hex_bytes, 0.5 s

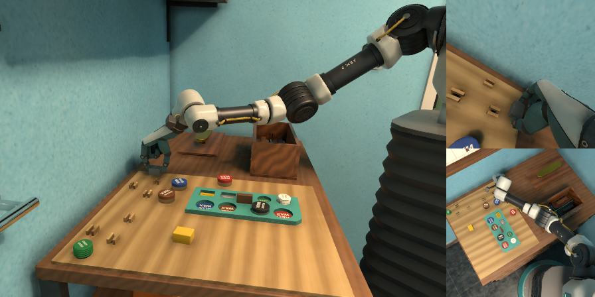R -187 358 851, 1 100 0, -97 1 23, 19, tips 15 23 124, 15 70 125, 6 44 70, -10 40 62, -21 39 56. Base. Camera 395, 2 32 95, 100 -5 0

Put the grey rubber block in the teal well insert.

91448462A8187F179BF3B8008008008008008007FF8017C680380A7CA7F58087E0800800800
